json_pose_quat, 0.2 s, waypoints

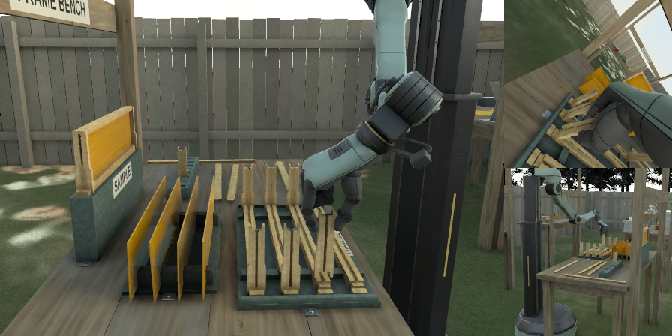R 502 484 143, -7 -25 -97, 97 -26 0, 12, tips 20 33 148, 21 74 150, 8 54 76, -13 51 67. Base. Camera 851 1151 440, -29 -92 -26, -95 30 0
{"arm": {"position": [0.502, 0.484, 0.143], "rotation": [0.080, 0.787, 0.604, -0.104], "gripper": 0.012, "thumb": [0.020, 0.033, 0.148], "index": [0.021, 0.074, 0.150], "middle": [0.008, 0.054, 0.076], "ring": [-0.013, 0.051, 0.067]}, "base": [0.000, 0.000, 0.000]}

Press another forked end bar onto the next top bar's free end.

{"arm": {"position": [0.503, 0.488, 0.142], "rotation": [0.076, 0.786, 0.605, -0.099], "gripper": 0.000, "thumb": [0.021, 0.050, 0.144], "index": [0.024, 0.056, 0.144], "ring": [-0.013, 0.051, 0.068]}}
